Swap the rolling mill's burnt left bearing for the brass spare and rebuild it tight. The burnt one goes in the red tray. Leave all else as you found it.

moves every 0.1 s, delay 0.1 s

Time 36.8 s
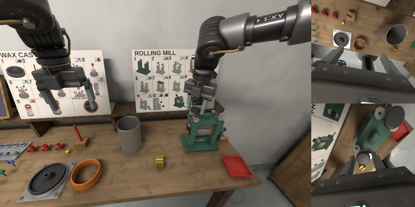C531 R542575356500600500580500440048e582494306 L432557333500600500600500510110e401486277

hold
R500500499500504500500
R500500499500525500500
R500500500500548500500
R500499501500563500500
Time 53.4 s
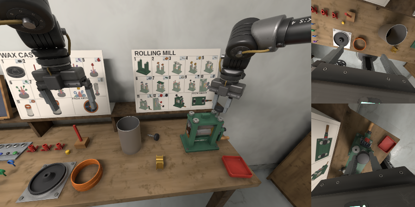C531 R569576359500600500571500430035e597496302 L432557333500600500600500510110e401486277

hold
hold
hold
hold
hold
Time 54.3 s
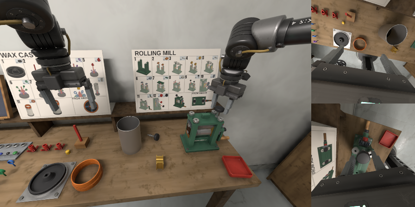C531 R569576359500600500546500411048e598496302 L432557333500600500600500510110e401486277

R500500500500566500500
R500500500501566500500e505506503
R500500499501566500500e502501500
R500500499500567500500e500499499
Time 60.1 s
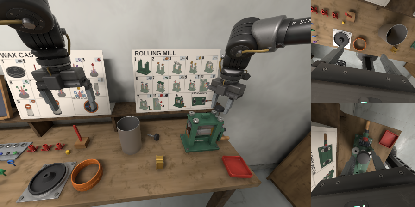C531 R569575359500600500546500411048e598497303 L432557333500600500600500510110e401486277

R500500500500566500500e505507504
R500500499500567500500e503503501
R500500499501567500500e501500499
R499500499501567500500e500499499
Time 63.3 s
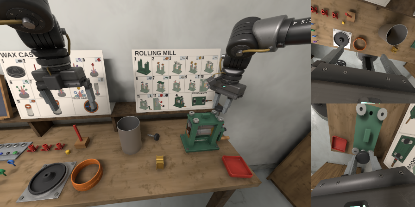C531 R569575359500600500432500574036e598497302 L432556333500600500600500510110e401486277

R500500501500433500500e501501501
R500500501500433500500
R500500501500432500500e501501501
R500500501500432500500
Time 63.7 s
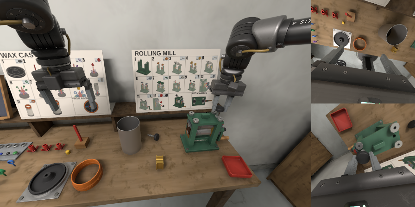C531 R569575359500600500400500505036e598497302 L432557333500600500600500510110e401486277

R500500501500433500500e501502501
R499500501500433500500
R499500501500433500500e502503501
R499500501500433500500
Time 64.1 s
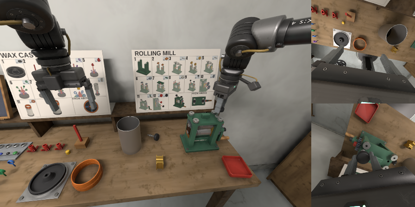C531 R569575359500600500435500424036e598497303 L432557333500600500600500510110e401486277

R499500501500433500500e502502501
R499500501500432500500
R499500501500432500500
R499500500500437500500e499498498
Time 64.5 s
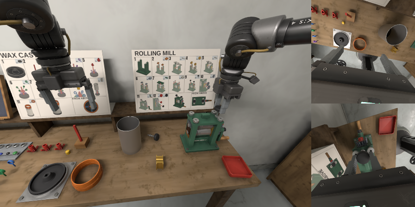C531 R569575359500600500518500402036e598497303 L432557333500600500600500510110e401486277

R499500500500458500500
R499500500500481500500
hold
R500500500
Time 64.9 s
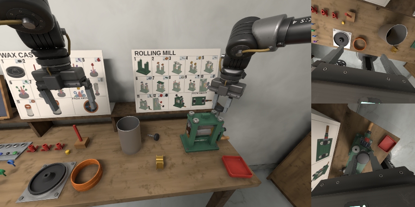C531 R569575359500600500571500429036e598496302 L432557333500600500600500510110e401486277

hold
R500500500500500500512
hold
hold
hold
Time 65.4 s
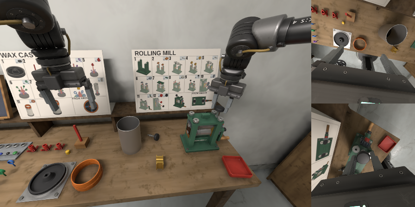C531 R569575359500600500571500430047e598496302 L432557333500600500600500510110e401486277

hold
hold
R500500500500513500500
R500500500500537500500
R500500500500557501500
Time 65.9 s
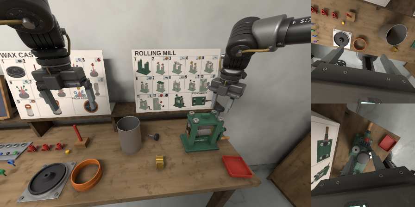C531 R569575359501600500563500422048e598496302 L432557333500600500600500510110e401486277

R500500500500565501500
R500500500500567500500e504506504
R500500499500567500500e500502502
R500500500500567500500
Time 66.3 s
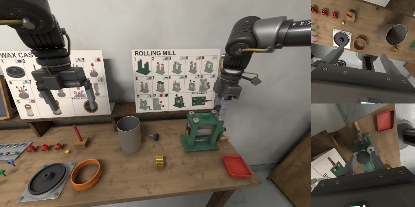C531 R569575359500600500471500404048e600500304 L432557333500600500600500510110e401486277

R500500500500567500500e500500500
R500500500500567500500e499499500
R500499500500567499500e497496498
R500499499500567500500
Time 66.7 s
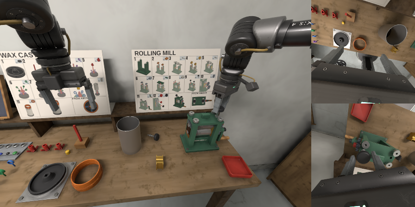C531 R569575359500600500412500453048e600500304 L432557333500600500600500510110e401486277

R500499500500567500500e500499499
R500501500500567500500
R500500500500567500500e497497498
R500500499500567500500
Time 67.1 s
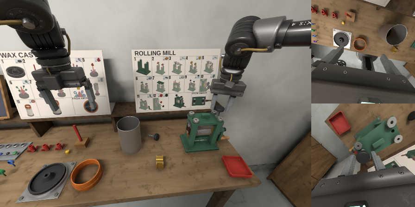C531 R569575359500600500408500540048e600500304 L432557333500600500600500510110e401486277

R500499499500568499500e498496498
R500500500500567500500
R500500500500567500500e499498499
R500501500500567500500e500500499
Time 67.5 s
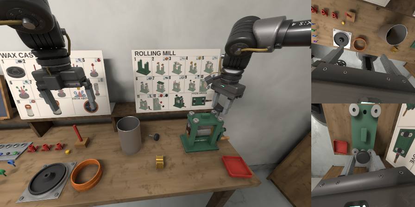C531 R569575359500600500474500597048e600500304 L432557333500600500600500510110e401486277

R500500500500567500500e497497498
R500499500500567500500e500500500
R500499499500567500500e501501501
R500500500500554500478e499498499
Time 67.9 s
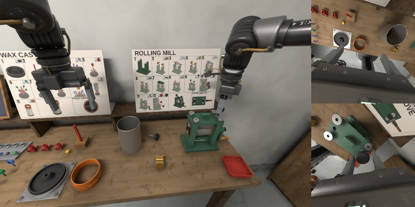C531 R569575359500600500560500580048e600500304 L432557333500600500600500510110e401486277

R500501500500529500500
hold
R500499499500501500500
hold
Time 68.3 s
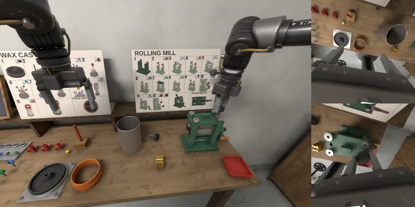C531 R569575359500600500585500553036e600499304 L432557333500600500600500510110e401486277

hold
R500499500500487500500
R500499500500463500500
R500499500500442500500e494491494
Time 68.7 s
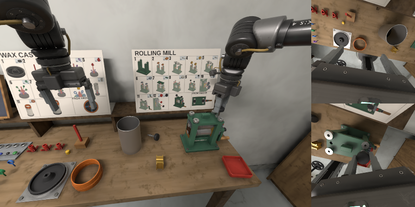C531 R569575359500600500573500568035e600499303 L432557333500600500600500510110e401486277

R500499500500434500500e495493496
R501499500500434500500
R501499500500433500500e499499500
R501499500500433500500
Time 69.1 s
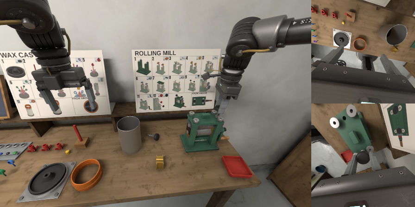C531 R569575359500600500504500600035e598497302 L432557333500600500600500510110e401486277

R501499500500433500500e500501501
R501499500500433500500
R501499501500433500500e501502502
R501499501500433500500
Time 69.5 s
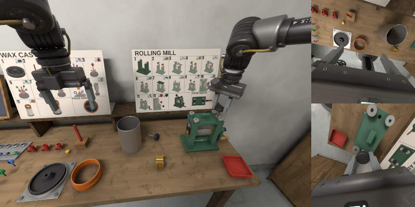C531 R569575359500600500424500565035e598497302 L432557333500600500600500510110e401486277

R500499501500434500500e501502501
R500499501501433500500
R500499501501433500500e501501500
R500499501501432500500
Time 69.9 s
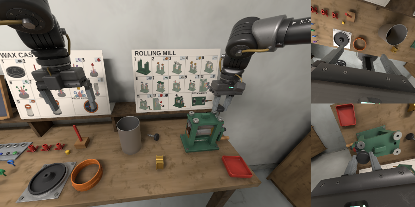C531 R569575359500600500402500482035e598497302 L432557333500600500600500510110e401486277

R500499501500433500500e500501501
R499499501500432500500
R499499501500433500500e502502501
R499499501500433500500
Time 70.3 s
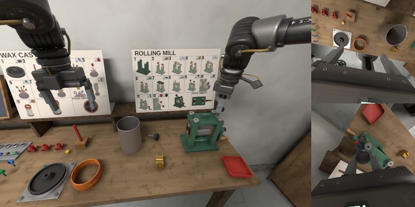C531 R569575359500600500453500412035e598497302 L432557333500600500600500510110e401486277

R499499501500433501500e502501500
R499499501500432501500
R499499500500433500500e498497498
R499499500500446500500e499500500
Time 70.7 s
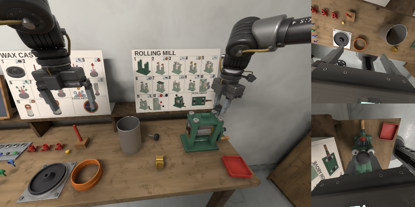C531 R569575359500600500550500414035e597496302 L432557333500600500600500510110e401486277

R499499500500471500500
R499499500500490500500
hold
R500499500
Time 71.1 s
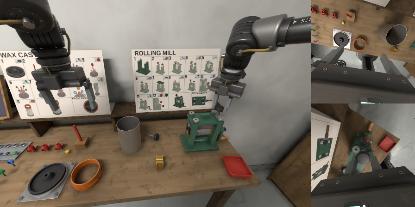C531 R569575359500600500571500430035e598496302 L432556333500600500600500510110e401486277

R500499500500500500513
hold
hold
hold
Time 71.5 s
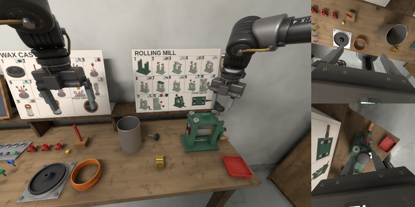C531 R569575359500600500571500430048e598496302 L432556333500600500600500510110e401486277

R500500500500504500500
R500500500500525500500
R500500500500549500500
R500501499500563500500
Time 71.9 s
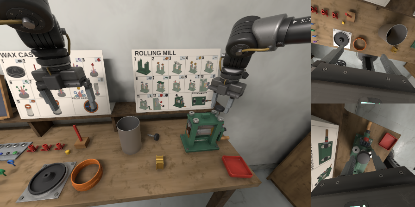C531 R569575359500600500556500417048e598497302 L432556333500600500600500510110e401486277

R500500500500567500500
R500500500500567500500e502503502
R500500500500566500500
R499500499500566500500e499497498
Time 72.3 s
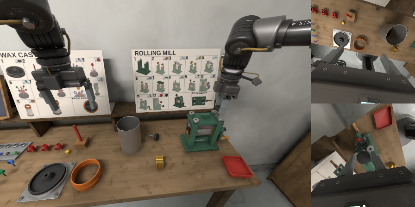C531 R569575359500600500470500405048e600500304 L432557333500600500600500510110e401486277

R500500499500566500500
R500499500501567500500e499496497
R500500500501567500500
R500500500500567500500e499498498
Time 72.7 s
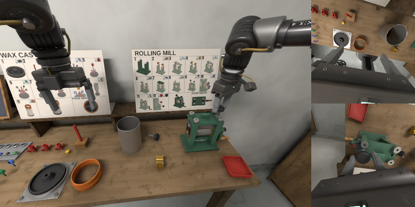C531 R569575359500600500407500463048e600500304 L432557333500600500600500510110e401486277

R500500500500567500500
R500499500500567500500e498497499
R500500500500567500500e500499500
R500500499500567500500e499499499
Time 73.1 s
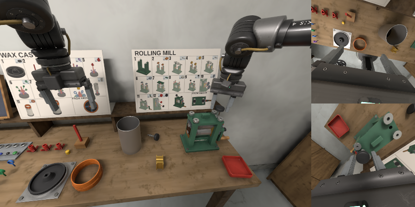C531 R569575359500600500414500550048e600500304 L432557333500600500600500510110e401486277

R500500499500567500500e500501500
R500500500500567500500e500500500
R500499500500566500500e499499500
R500500500500567500500e499499500
